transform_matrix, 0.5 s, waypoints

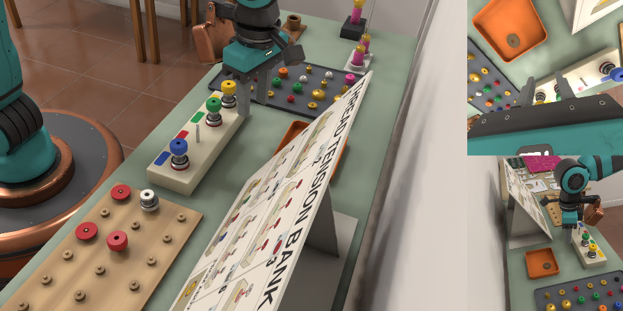R 685 242 98, 0 0 -100, 6 -100 0, 41. Camera 1079 -226 536, -50 54 -68, 72 70 2
matrix: 0.998 0.057 0.003 0.685 0.057 -0.998 0.005 0.242 0.004 -0.004 -1.000 0.098; gripper: 0.041

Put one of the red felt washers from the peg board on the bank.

matrix: 0.985 -0.171 -0.001 0.623 -0.171 -0.985 -0.005 0.066 0.000 0.005 -1.000 0.108
